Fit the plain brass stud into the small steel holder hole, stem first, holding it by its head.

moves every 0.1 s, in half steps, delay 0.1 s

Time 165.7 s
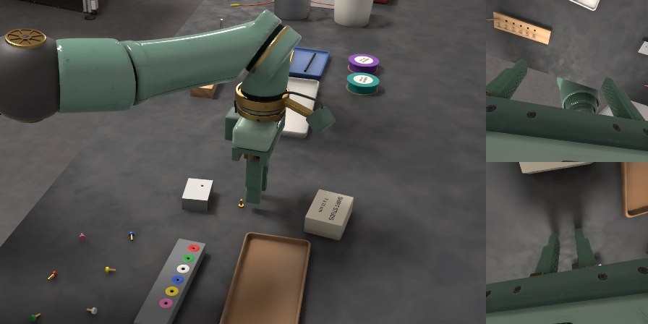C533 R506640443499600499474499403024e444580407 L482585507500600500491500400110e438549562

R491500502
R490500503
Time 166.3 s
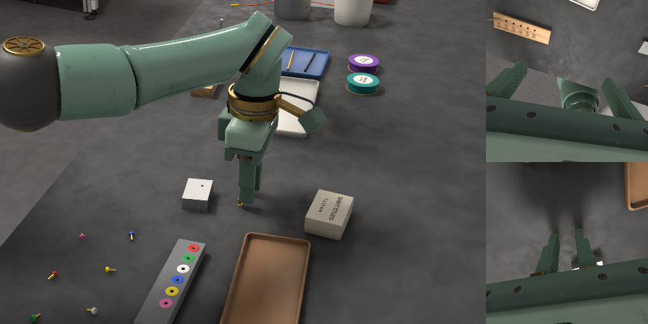C533 R504640444500600499474499403024e445580403 L482585507500600500491500400110e438549562

R491498502
R492496499500500500520
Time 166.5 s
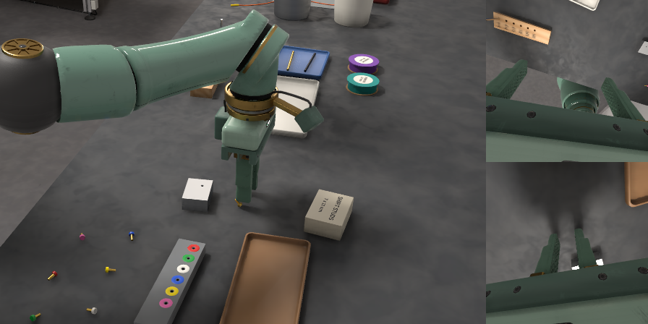C533 R503640445500600499474499403024e445580402 L482585507500600500491500400110e438549562

R496488491
R500478483
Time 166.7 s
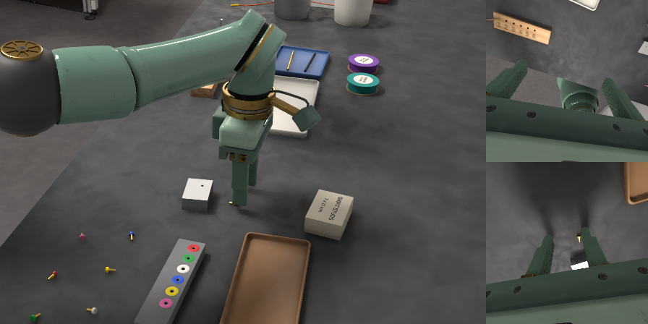C533 R502639444500600499474499403044e445580400 L482585507500600500491500400110e438549562

R500480480
R501488482
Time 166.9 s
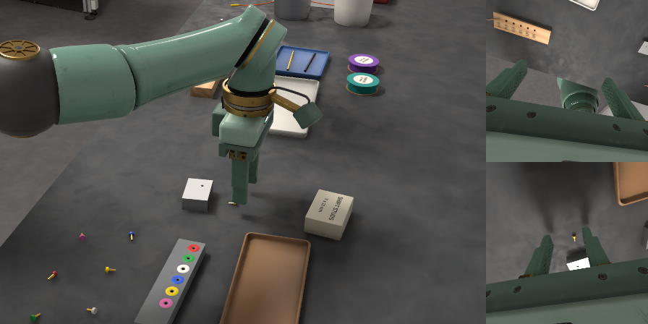C533 R502637442500600499474499403044e445578397 L482585507500600500491500400110e438549562

R502494489
hold
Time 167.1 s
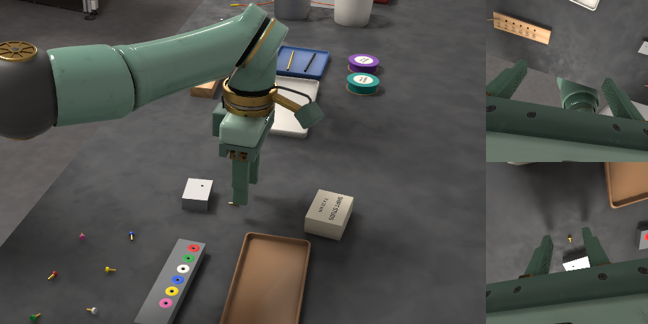C533 R503636440500600499474499403044e445578396 L482585507500600500491500400110e438549562

hold
hold
R494506499501504502476
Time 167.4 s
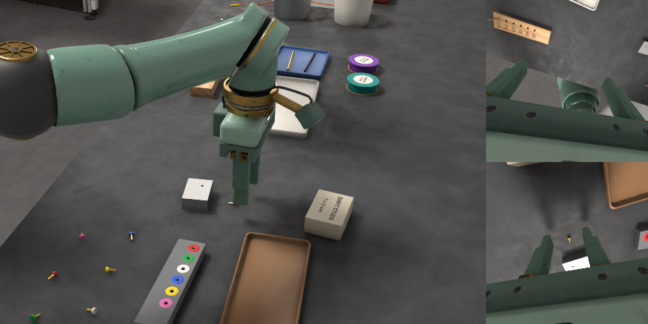C533 R503636440500600499474499403044e445578396 L482585507500600500491500400110e438549562

R493516500501508502500
R493520500501508502500
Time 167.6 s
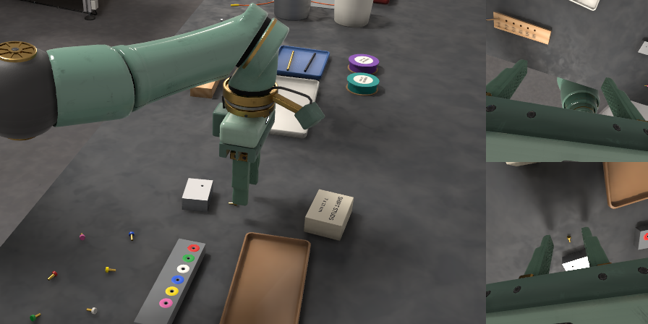C533 R502637440499600499472499404020e445579396 L482585507500600500491500400110e438549562

R496518501500506503500
R497514500
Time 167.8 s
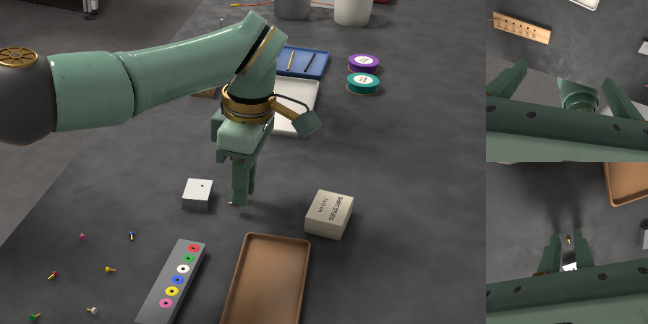C533 R502640440498600500470499405020e445580397 L482585507500600500491500400110e438549562

R497510500500502500500
R497506500
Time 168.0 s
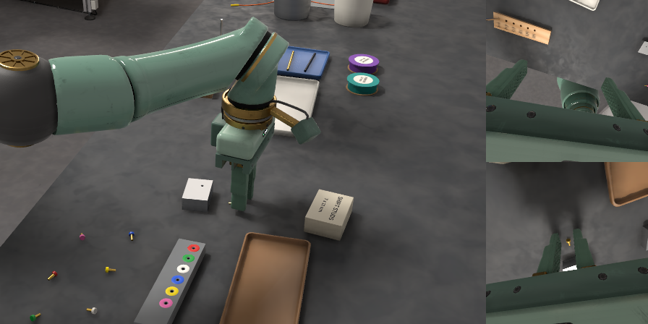C533 R501641440498600499469499405020e445581397 L482585507500600500491500400110e438549562

hold
hold
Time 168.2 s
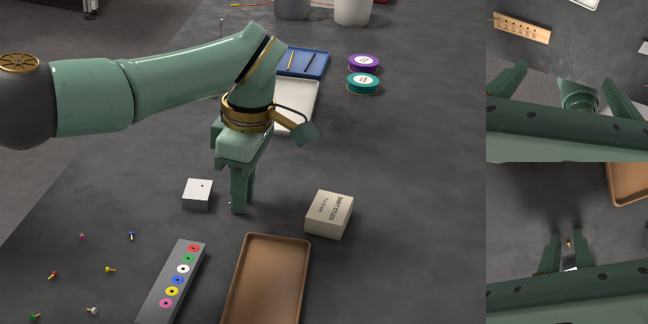C533 R501642440498600500468499405020e445581397 L482585507500600500491500400110e438549562

hold
R500500500
R500500500500500500492
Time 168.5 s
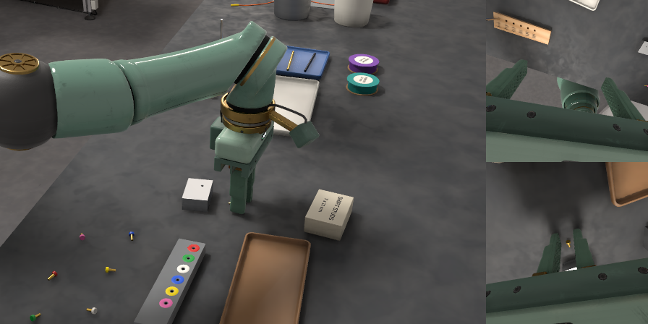C533 R501642440498600500468499405020e445581397 L482585507500600500491500400110e438549562

R498500501
R498500501500500500493
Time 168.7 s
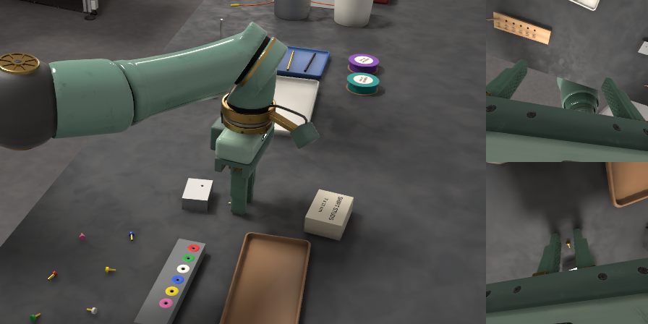C533 R502642440498600500468499405011e445582397 L482585507500600500491500400110e438549562

R497498500500500500495
R497498500500500500497
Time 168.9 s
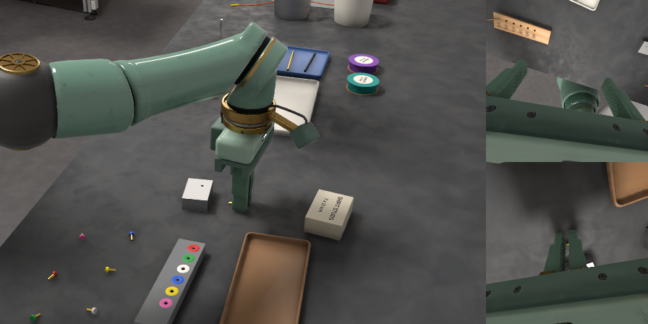C533 R501642440498600500468499405006e445582397 L482585507500600500491500400110e438549562

hold
R500498500
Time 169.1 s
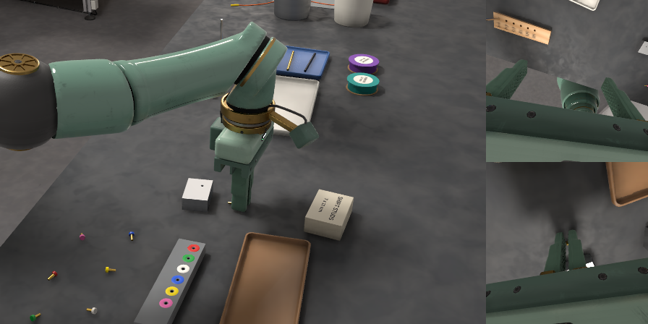C533 R501642440498600500468499405006e445582397 L482585507500600500491500400110e438549562

R500492500
R500484500
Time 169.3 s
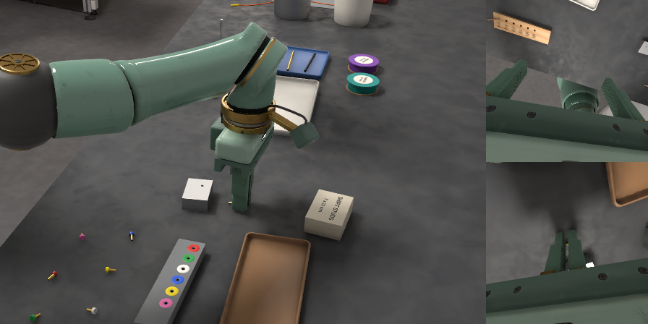C533 R501642440498600500468499405006e445581397 L482585507500600500491500400110e438549562

R500472500
R498466501
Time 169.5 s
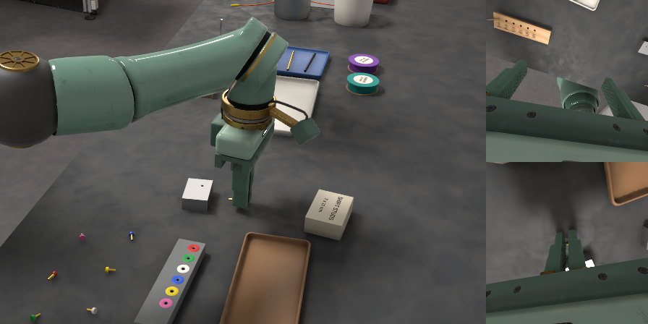C533 R502639440498600500468499405006e445580397 L482585507500600500491500400110e438549562

R497472500
R499482498
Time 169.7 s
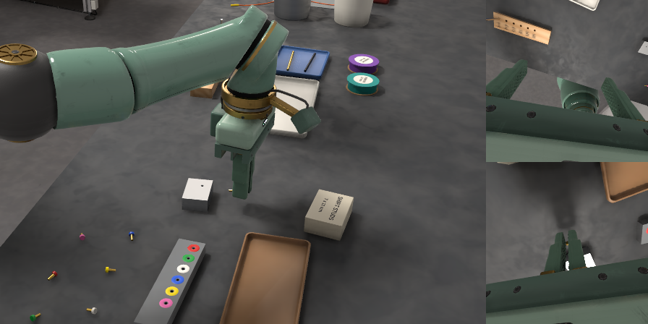C533 R501636440498600500468499405006e445578396 L482585507500600500491500400110e438549562

R500490500
hold
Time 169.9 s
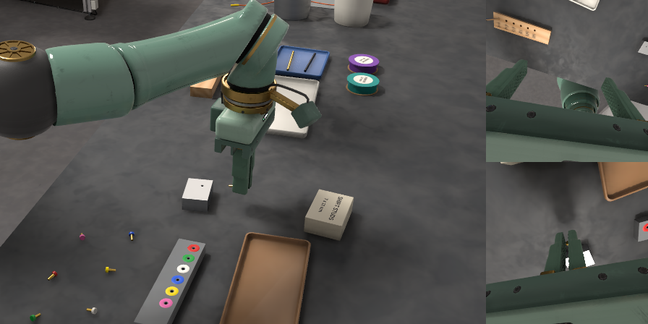C533 R501635440498600500468499405006e445578396 L482585507500600500491500400110e438549562

hold
hold
R499496498497498492500
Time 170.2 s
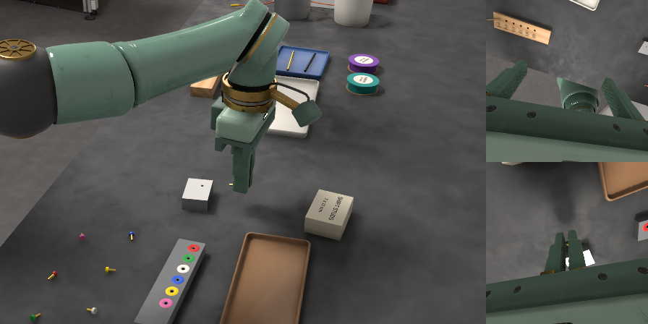C533 R501635440498600500468499405006e445578396 L482585507500600500491500400110e438549562

R500492500496496485500e501486474
R497488500493496478500
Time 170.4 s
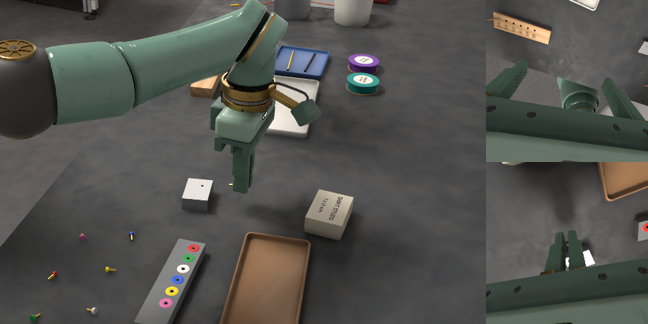C533 R501634440502600498469499405006e445576393 L482585507500600500491500400110e438549562

R494484502491496472500
R492484503492494469500
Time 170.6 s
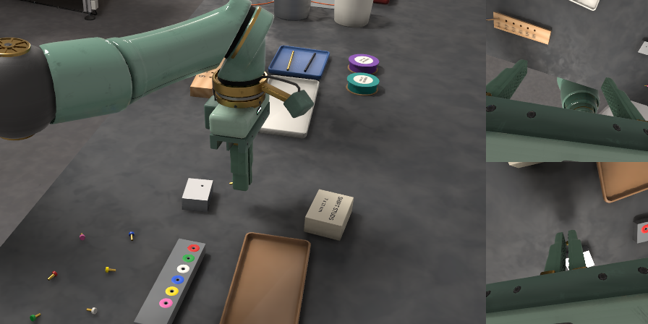C533 R501633440511599495471498404006e445574389 L482585507500600500491500400110e438549562

R491484504493494468500
R488486504493494468500
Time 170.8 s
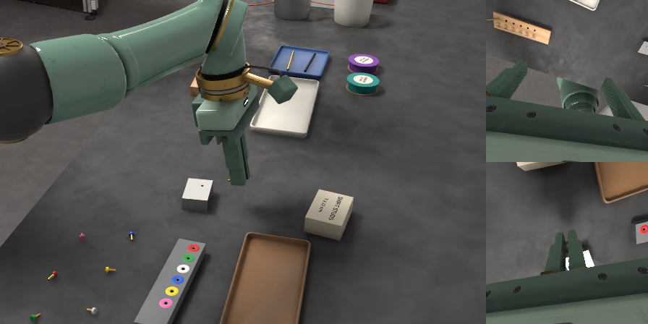C533 R500631441523597492473499404006e445573385 L482585507500600500491500400110e438549562

R486486505492494469500
R485486506493494468500
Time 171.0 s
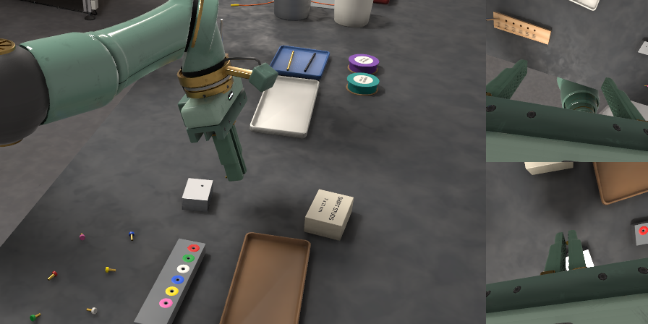C533 R499630441536593490475499403006e444572383 L482585507500600500491500400110e438549562

R484490505493494468500
R484492505493494468500
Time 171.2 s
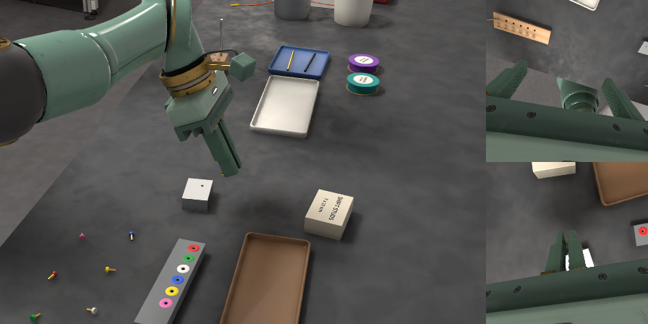C533 R497628442547587488477500403006e444571381 L482585507500600500491500400110e438549562

R485492506493494468500
R483496508493494468500
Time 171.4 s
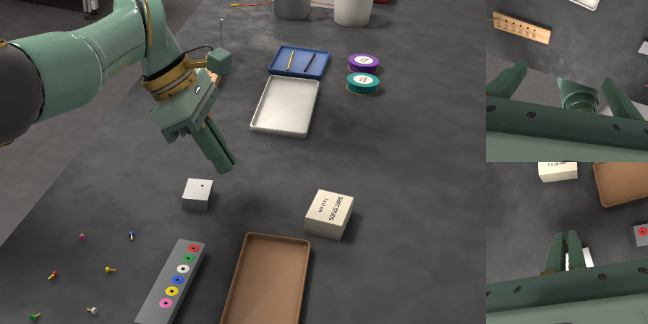C533 R496628442558580487479500402006e444571381 L482585507500600500491500400110e438549562

R482498506493494468500
R484498505495494466500
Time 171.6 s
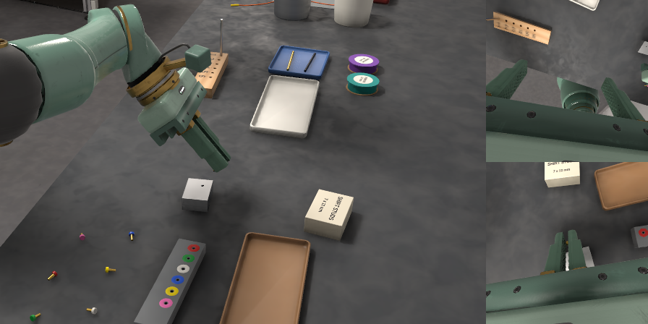C533 R494628443568572487481499402006e444571381 L482585507500600500491500400110e438549562

R484500505495494466500
R484504505495494466500
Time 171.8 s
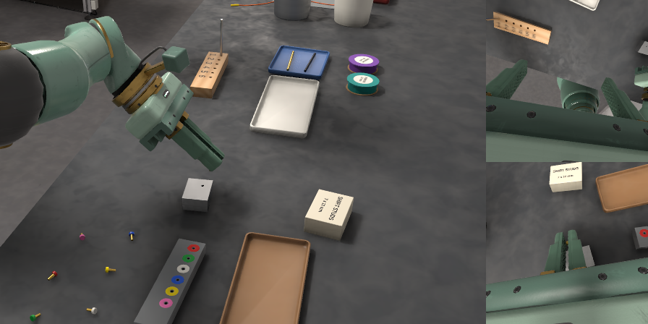C533 R492627444577562487484500401006e444573382 L482585507500600500491500400110e438549562

R486506505495494466500
R488506504496494465500
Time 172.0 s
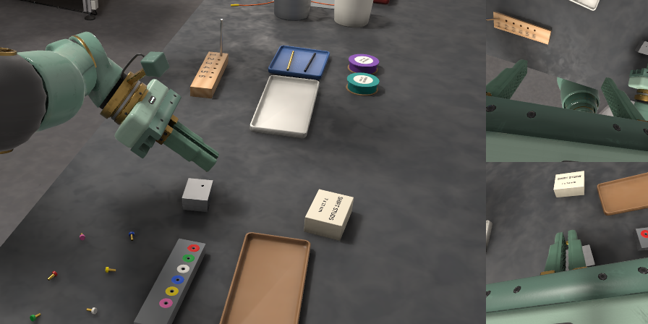C533 R491628444585551488486500401006e444575383 L482585507500600500491500400110e438549562

R490506503498494467500
R492506503497494472500
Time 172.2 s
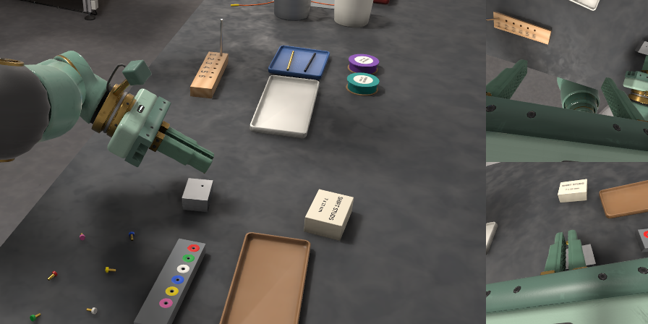C533 R490629445591540489488500401006e444579384 L482585507500600500491500400110e438549562

R494506502498496477500e500522513
R496504501498498484500
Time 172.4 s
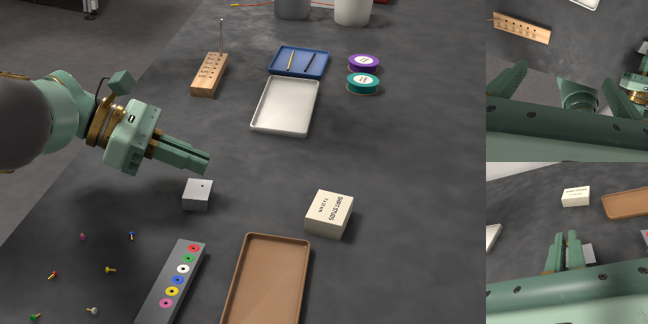C533 R489629445595530491490500400006e444582386 L482585507500600500491500400110e438549562

R497502500498498491500
R499500498499500496500
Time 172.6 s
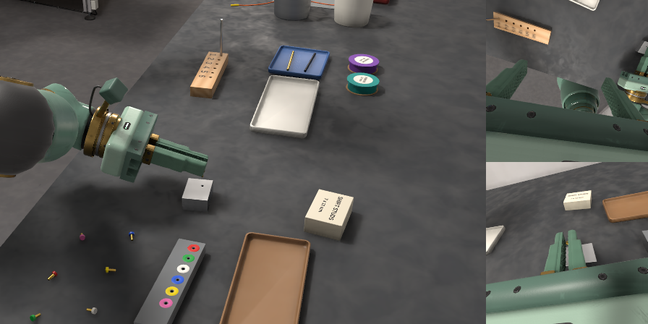C533 R489630445596525491491500400006e444583386 L482585507500600500491500400110e438549562

hold
hold
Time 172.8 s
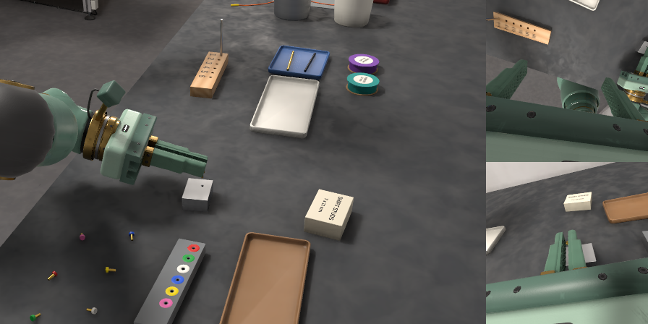C533 R489630445597524491491500400006e444583386 L482585507500600500491500400110e438549562

R500504500
R499510498498500501500
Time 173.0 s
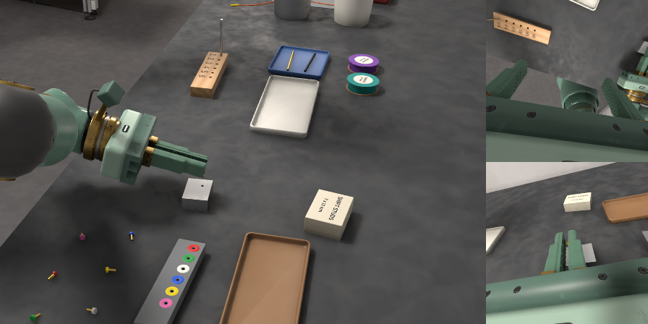C533 R489630445597524491491500400006e444583386 L482585507500600500491500400110e438549562

R499512498
R499510498
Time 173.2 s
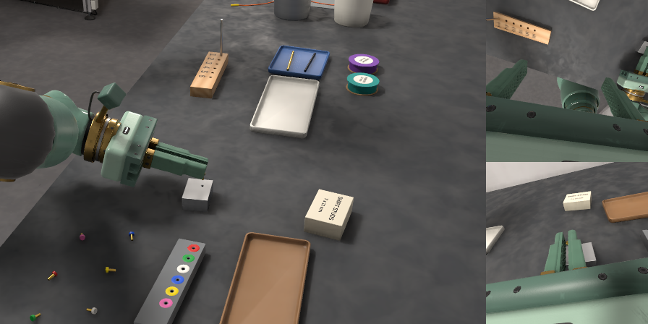C533 R489632445597524491491499400006e444584386 L482585507500600500491500400110e438549562

hold
hold
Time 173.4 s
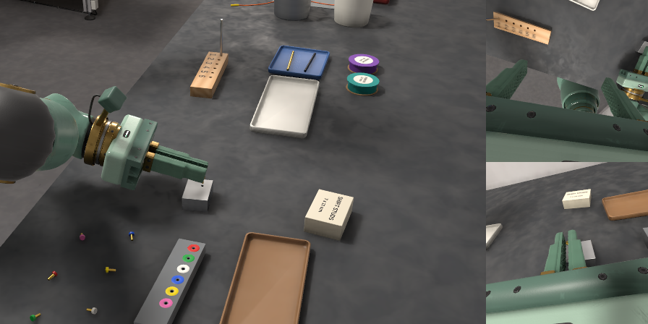C533 R489633445596525491491499400006e444584386 L482585507500600500491500400110e438549562

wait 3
R498500501
hold
R498502501
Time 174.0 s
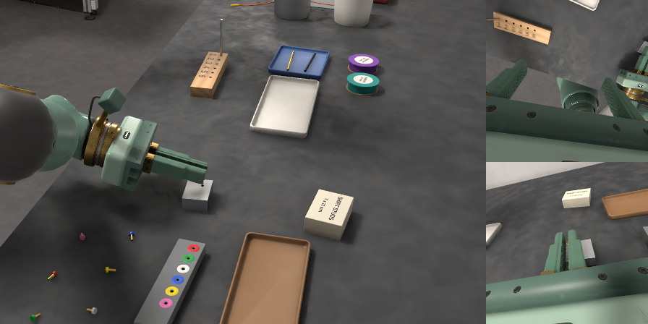C533 R489633445596525491491499400006e444585387 L482585507500600500491500400110e438549562

R499504498
R499504498
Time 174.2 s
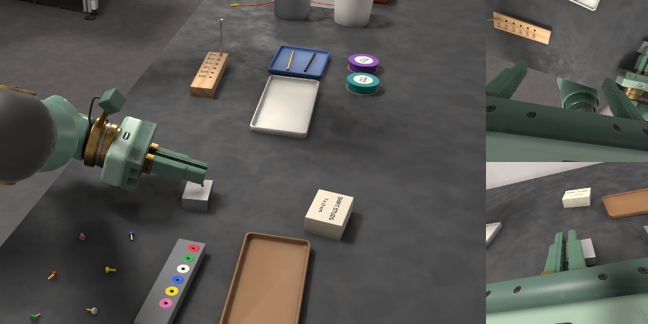C533 R489633445596525491491499400006e444585387 L482585507500600500491500400110e438549562

R500504500
hold
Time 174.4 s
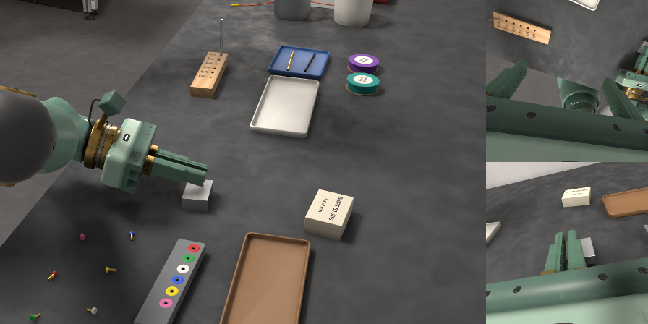C533 R489634445596525491491499400006e444585387 L482585507500600500491500400110e438549562

hold
hold
R497502500
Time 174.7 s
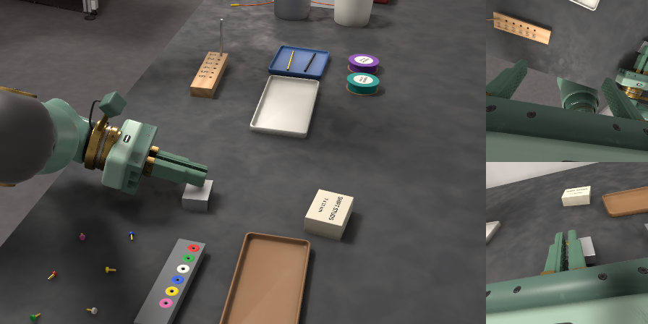C533 R489634445596525491491499400006e444585387 L482585507500600500491500400110e438549562

R497506500
R497508500
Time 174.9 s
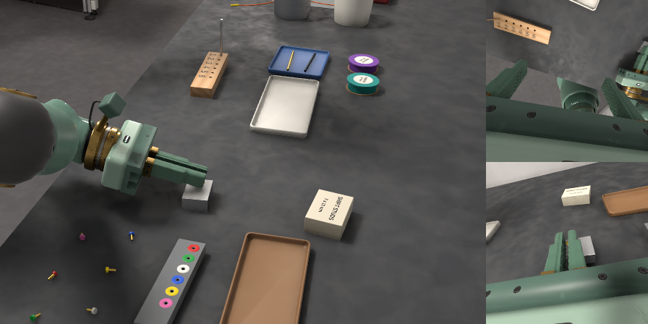C533 R489635445597525491491499400006e443586387 L482585507500600500491500400110e438549562

R500508500
hold
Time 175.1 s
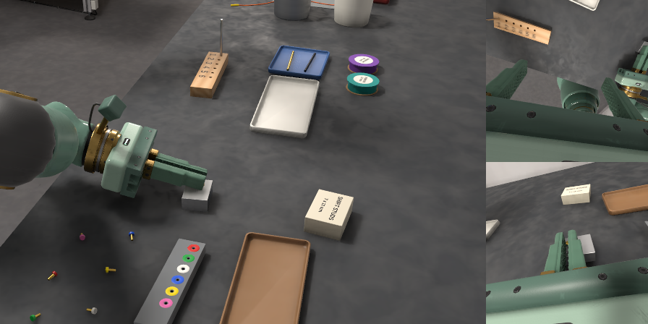C533 R489635445597524491491499400006e443586387 L482585507500600500491500400110e438549562

R499506498
hold
hold
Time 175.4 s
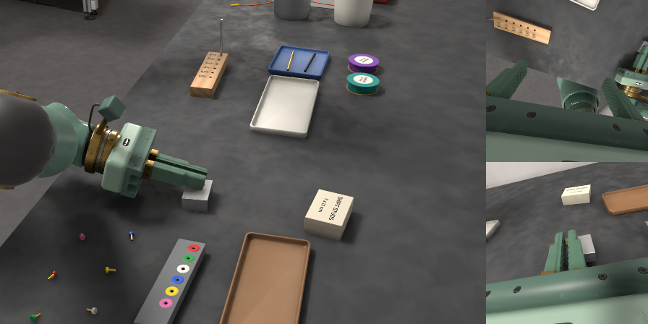C533 R489635445597524491491499400006e443586387 L482585507500600500491500400110e438549562

R499502498
R499500498500500503508
R499498498
